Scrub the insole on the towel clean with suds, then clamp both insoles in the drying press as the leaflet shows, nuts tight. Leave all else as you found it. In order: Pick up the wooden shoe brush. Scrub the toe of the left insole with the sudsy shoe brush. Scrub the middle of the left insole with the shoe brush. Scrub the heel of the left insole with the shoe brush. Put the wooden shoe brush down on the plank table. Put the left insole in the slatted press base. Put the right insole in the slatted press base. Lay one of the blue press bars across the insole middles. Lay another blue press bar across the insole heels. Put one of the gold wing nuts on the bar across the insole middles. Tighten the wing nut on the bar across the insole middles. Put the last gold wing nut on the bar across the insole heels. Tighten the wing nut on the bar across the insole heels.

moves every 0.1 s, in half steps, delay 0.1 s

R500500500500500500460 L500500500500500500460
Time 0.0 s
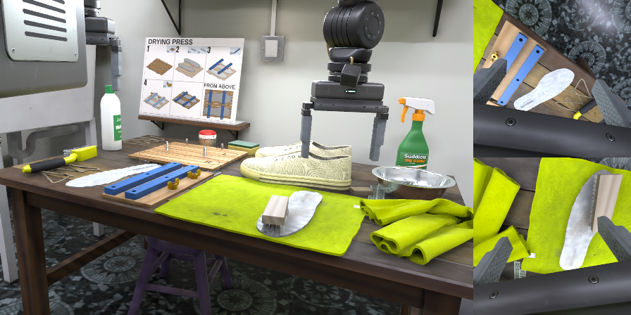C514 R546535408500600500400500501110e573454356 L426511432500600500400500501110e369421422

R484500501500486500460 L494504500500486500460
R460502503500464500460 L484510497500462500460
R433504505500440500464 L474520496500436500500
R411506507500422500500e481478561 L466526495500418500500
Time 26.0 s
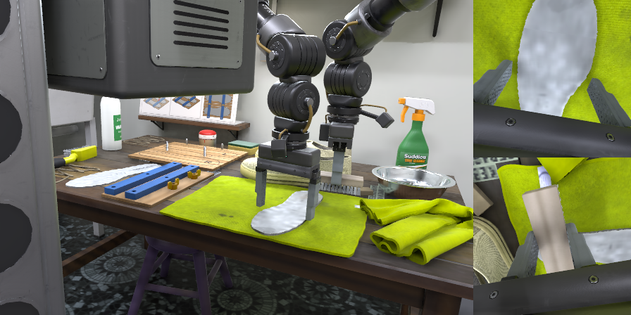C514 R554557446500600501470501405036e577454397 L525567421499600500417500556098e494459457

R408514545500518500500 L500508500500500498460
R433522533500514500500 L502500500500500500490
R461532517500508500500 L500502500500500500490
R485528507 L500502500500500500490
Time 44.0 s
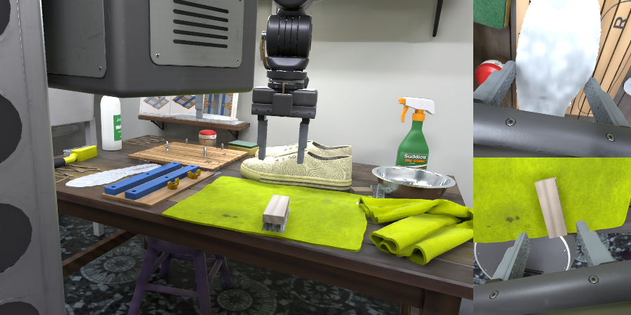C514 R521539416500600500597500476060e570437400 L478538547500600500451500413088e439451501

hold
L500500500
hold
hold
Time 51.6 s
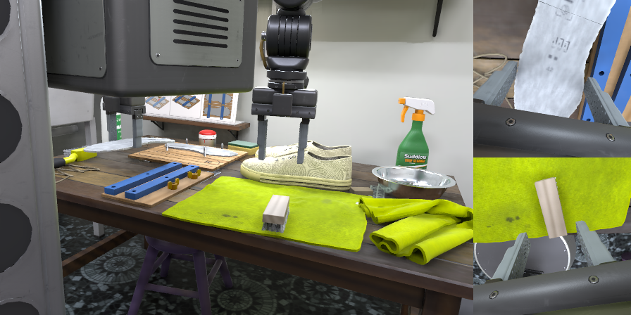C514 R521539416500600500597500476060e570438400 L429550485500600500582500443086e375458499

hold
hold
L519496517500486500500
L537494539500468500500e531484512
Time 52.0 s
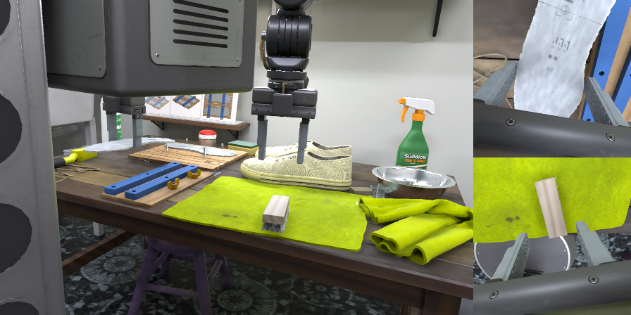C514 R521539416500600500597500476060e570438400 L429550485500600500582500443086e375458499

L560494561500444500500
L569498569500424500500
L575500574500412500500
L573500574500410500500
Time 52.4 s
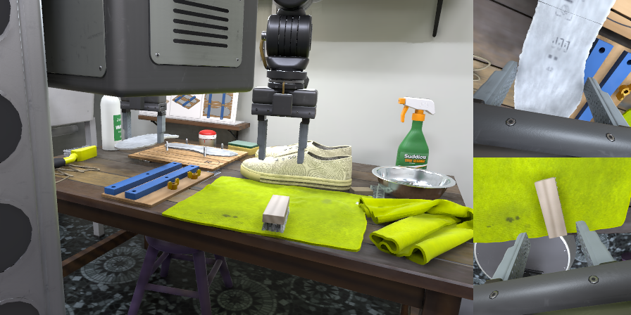C514 R521539416500600500597500476060e570437400 L441549497500600499598500482086e384455502

L569500569502410500500
L565500565502408500500e565500511
L556502556502410500500
L547502548502410500500
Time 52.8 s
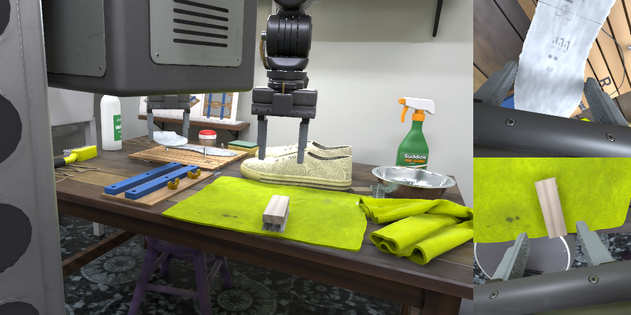C514 R521539416500600500597500476060e570437400 L454549511500600499590501543086e398456505

L539504539502410500500
L533506535502412500500e540498503
L526504528502426500500e532492502
L520502522500446500500e526494502
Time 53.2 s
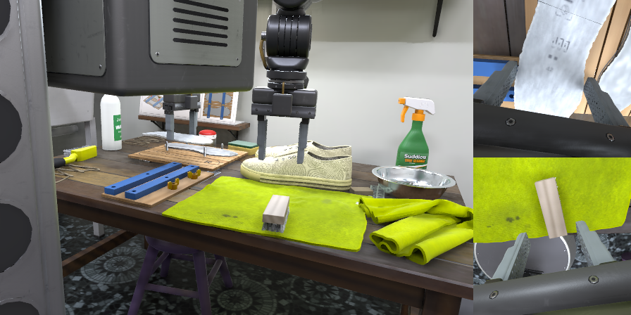C514 R521539416500600500597500476060e570437400 L462550519500600500549500587086e407458506

L511500511500470500500
hold
hold
hold
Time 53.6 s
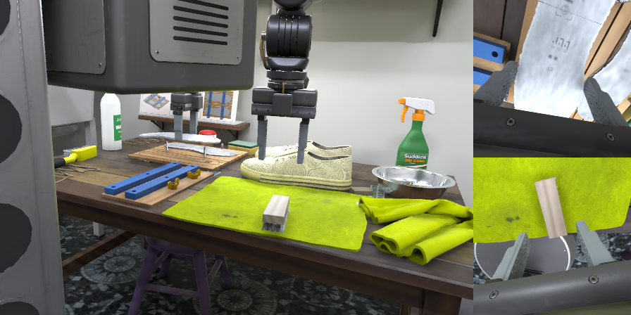C514 R521539416500600500597500476060e570437400 L464551521500600500532501595086e411457506

hold
L498522496500502498500
L497546492500504498500
L497564492
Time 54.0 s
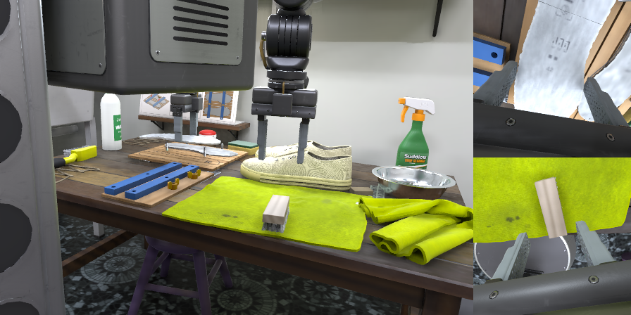C514 R521539416500600500597500476060e570437400 L464551521500600500532500595086e410458506

L498564496
L500552500
L500536500502500500514
L500518500
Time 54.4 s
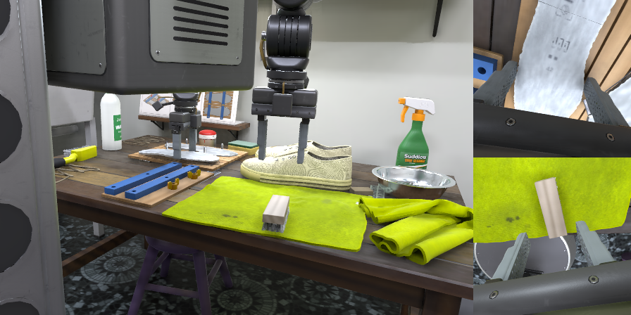C514 R521539416500600500597500476060e570437400 L463564520500600500534500594086e412465506

hold
L502500500
hold
hold
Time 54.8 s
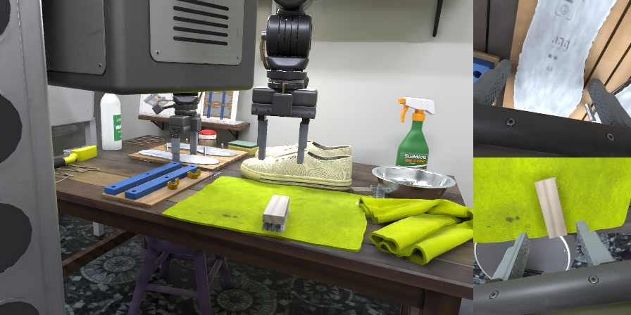C514 R521539416500600500597500476060e570437400 L463566520500600500534500594100e412467506

L500494500
L500470500
L500442498500504500460
L499420482500518500460e482448503
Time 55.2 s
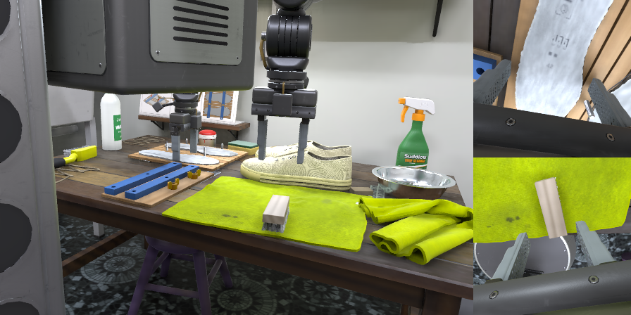C514 R521539416500600500597500476060e570437400 L463564520500600500534500594100e412466506

L497416458500538500460e478444500
L495444431500564500460e482456499
L497476411500584502460
L496502399498594502470
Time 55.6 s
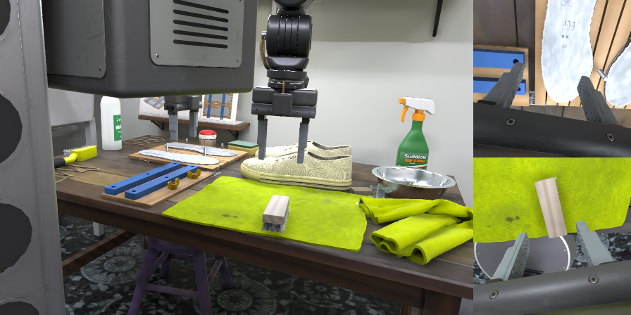C514 R521539416500600500597500476060e570437400 L463550510501600501561499579063e408456506

L496506399498596502500
L496508397498596500500
L498508400500596500500e530498500
L498508400500594500500
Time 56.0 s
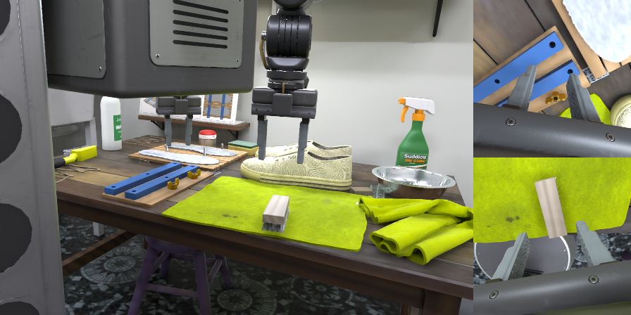C514 R521539416500600500597500476060e570438400 L462550493500600500594500533040e409455506

L497506404500592500500
L496506417498576502500
L497502440498558500500
L499502466500532500500
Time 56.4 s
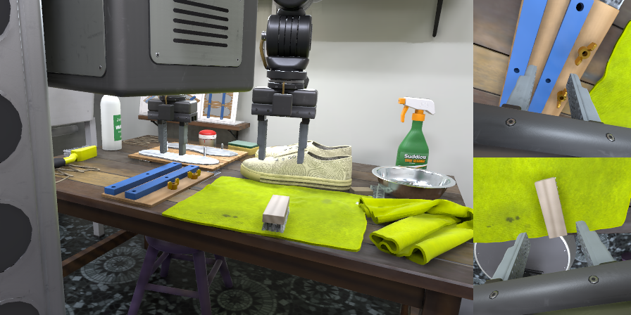C514 R521539416500600500597500476060e570438400 L462552473500600500594500467040e418456506

L499500486500512500500
hold
hold
hold
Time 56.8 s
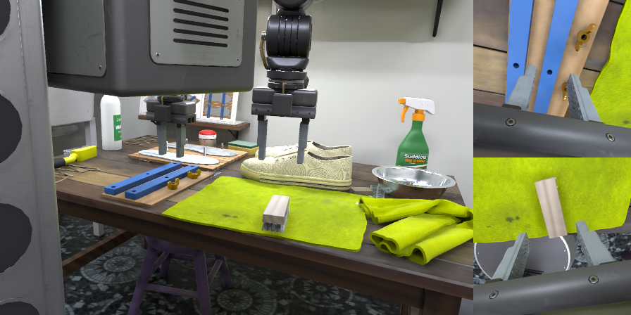C514 R521539416500600500597500476060e570437400 L461552470500600500591500458040e421457505

L500522500
L500542500
L500556500
L500556500500498500500
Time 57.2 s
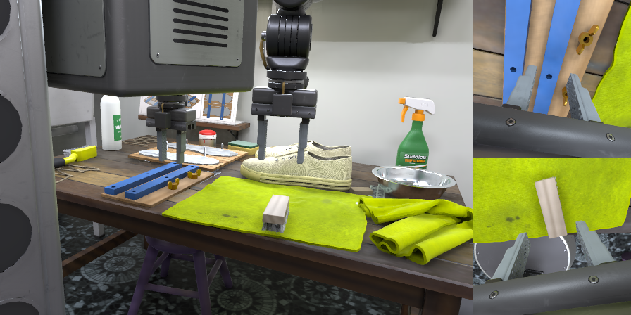C514 R521539416500600500597500476060e570437400 L461557470500600500591500459040e421460505

L500550498
L500542500e504526498
L500524500500500500500
L500508500
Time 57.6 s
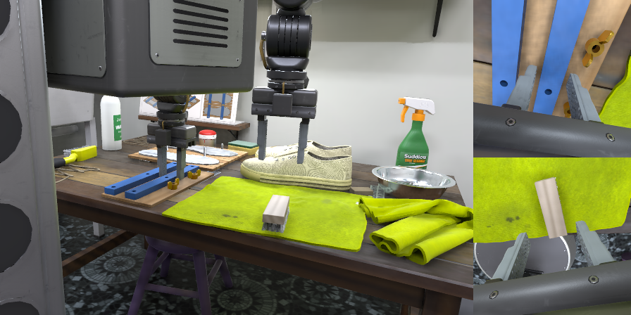C514 R521539416500600500597500476060e570438400 L462567470500600500591500459040e422468505

hold
L500500500500500500460
L500500500
hold
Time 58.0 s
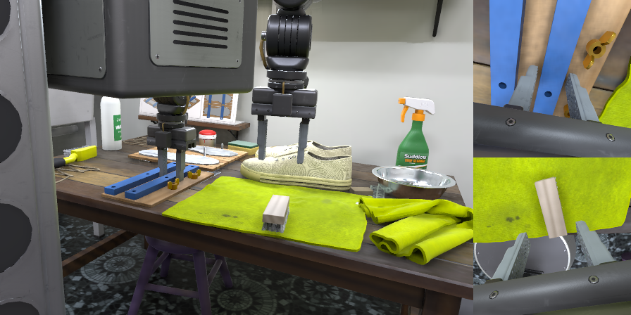C514 R521539416500600500597500476060e570438400 L462567470500600500591500459030e422468505

hold
L500494500
L500470500
L502444504
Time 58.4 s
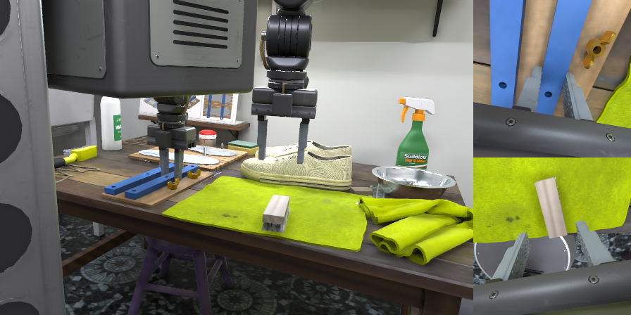C514 R521539416500600500597500476060e570438400 L462567470500600500591500459027e422468505

L510430525
L522436552
L536458581
L543482598
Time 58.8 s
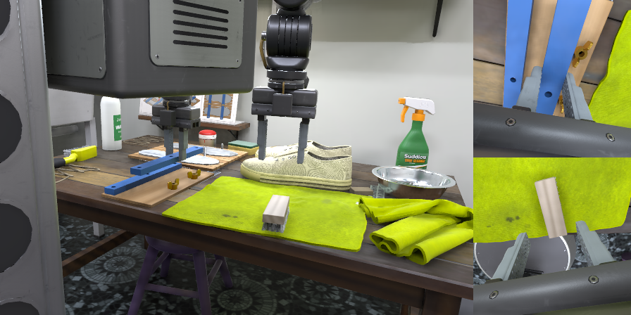C514 R521539416500600500597500476060e570438400 L464554476500600500591500459027e419459506

L546494606e502488500
L546498608e514490499
L546496608e524490498
L546496608e537496495
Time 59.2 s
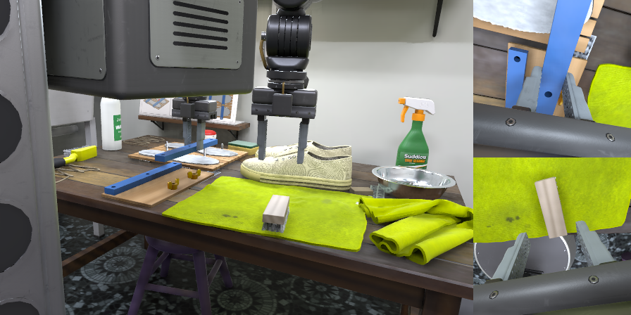C514 R521539416500600500597500476060e570438400 L473553497500600499591500459027e420456505

L546498608e547496494
L546498604
L539496589
L527498564
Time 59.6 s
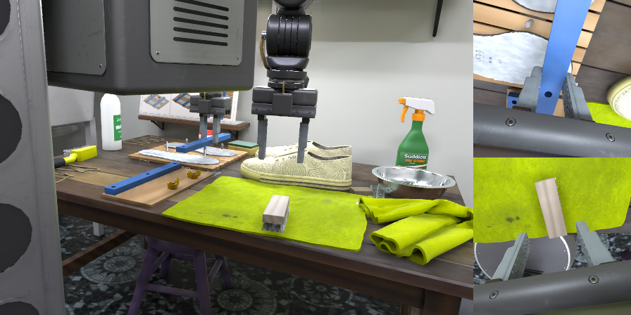C514 R521539416500600501597500476060e570437400 L482552518500600499591500459027e428455504

L515498535
hold
L500500502
hold
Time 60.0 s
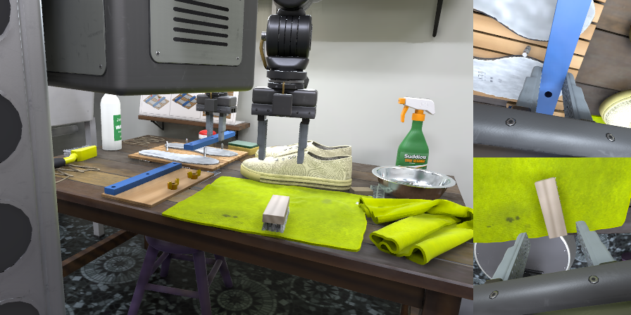C514 R521539416500600500597500476060e570437400 L485552525500600500591500459027e434456503

L500500500
L493502512
L479506537
L470510554
